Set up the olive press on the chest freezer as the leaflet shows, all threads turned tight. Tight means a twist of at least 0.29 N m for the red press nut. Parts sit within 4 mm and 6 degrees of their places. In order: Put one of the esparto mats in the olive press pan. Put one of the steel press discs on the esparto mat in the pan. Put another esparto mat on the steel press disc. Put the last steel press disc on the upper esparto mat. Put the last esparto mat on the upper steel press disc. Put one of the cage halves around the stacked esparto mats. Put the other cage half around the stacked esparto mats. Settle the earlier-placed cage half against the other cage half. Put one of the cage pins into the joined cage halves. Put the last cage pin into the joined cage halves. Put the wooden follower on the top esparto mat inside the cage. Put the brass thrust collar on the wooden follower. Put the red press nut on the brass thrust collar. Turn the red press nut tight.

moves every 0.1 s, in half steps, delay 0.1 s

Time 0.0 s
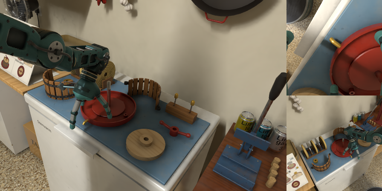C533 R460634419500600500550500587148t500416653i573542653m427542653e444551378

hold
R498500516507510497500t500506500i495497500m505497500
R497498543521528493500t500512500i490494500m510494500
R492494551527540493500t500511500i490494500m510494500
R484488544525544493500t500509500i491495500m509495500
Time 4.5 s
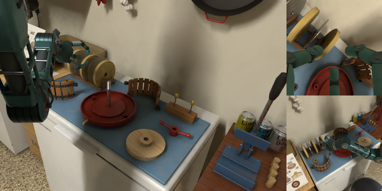C533 R443599479556548568583474450046t500469652i527515652m473515652e434588367

R429524573497506524500
R425530582496506526500
R430532585494506527500
R437534587494508527500
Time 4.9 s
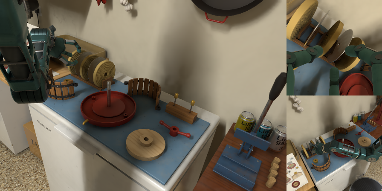C533 R427605495550559564584487447046t500469652i527515652m473515652e429584383

R445536584493510525500
R459532570494508521500
R473524553497506516500
R488514527499502509500
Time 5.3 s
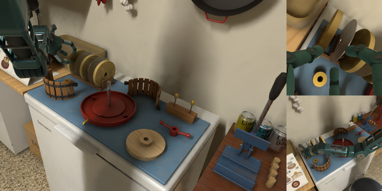C533 R416613511543570557581498441046t500469652i527515652m473515652e423574402

hold
R502500499
hold
hold
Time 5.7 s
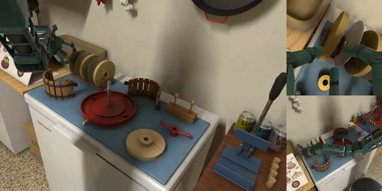C533 R415614513542571557581500441046t500469652i527515652m473515652e422571406

R507508515
R512518526
R515520527
R514518523t500503500i498499500m502499500
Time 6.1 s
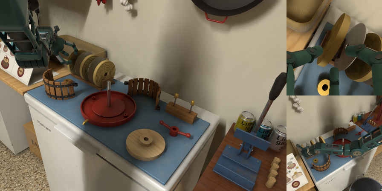C533 R417617517542571557581500441046t500469652i527515652m473515652e422569409

R512518519t500505500i496498500m504498500
R511518513t500505500
R507510508t500505500i496498500m504498500
Rt500505500i496498500m504498500
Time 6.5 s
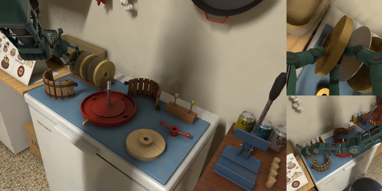C533 R419620520542571557581500441037t500473652i524514652m476514652e423565414

R500500500t500505500i496498500m504498500
Rt500505500i496498500m504498500
Rt500505500i496497500m504497500
Rt500500499i496497500m504497500
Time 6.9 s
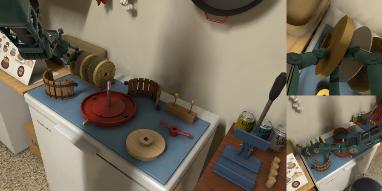C533 R419621521542571557581500441027t500479653i519511653m481511653e423564415

Ri495497500m500500499
Rt500503499i498499499m502499499
Rt500517494i485491492m516491492
Rt500528486i472484480m530483480
Rt500535478i464479469m537479469
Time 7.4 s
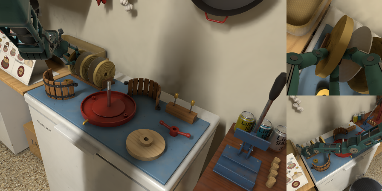C533 R419621521542571557581500441022t500479653i516509652m484509652e423564414

Rt500537477i470482474m530482474
Rt500538477i473484475m527484475
Ri475485477m526485477
Ri475485477
hold
R500494500
